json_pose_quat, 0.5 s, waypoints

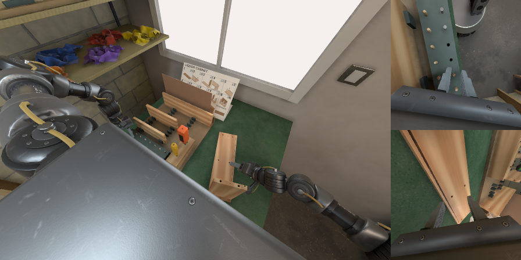R 426 -11 77, 18 66 -73, -23 75 62, 54. L 233 605 84, -11 -29 -95, -94 35 0, 22. Base. Head 34 55. Camera 109 40 761, 47 32 -82, 56 -83 0
{"right": {"position": [0.426, -0.011, 0.077], "rotation": [0.128, -0.078, 0.926, 0.345], "gripper": 0.054}, "left": {"position": [0.233, 0.605, 0.084], "rotation": [0.129, 0.561, -0.813, 0.090], "gripper": 0.022}, "base": [0.000, 0.000, 0.000], "head": [0.591, 0.966]}

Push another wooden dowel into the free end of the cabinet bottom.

{"right": {"position": [0.426, -0.012, 0.081], "rotation": [0.126, -0.078, 0.927, 0.345]}, "left": {"position": [0.238, 0.612, 0.062]}}
